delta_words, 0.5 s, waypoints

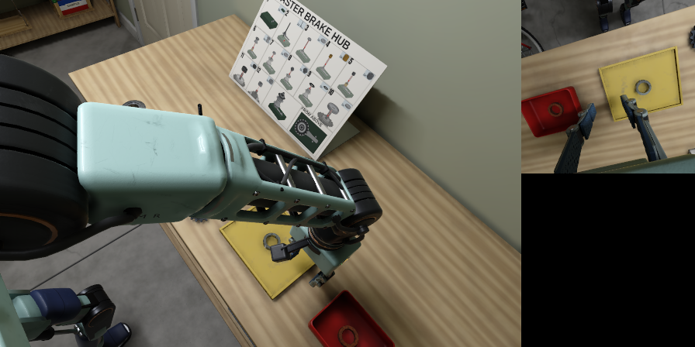R 145 634 193, 1 100 1, -62 0 79, 57. Base. Camera 1573, 7 84 54, 100 -8 0

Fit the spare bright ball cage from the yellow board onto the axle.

R left 57 down 29 away 73 tipleft 1
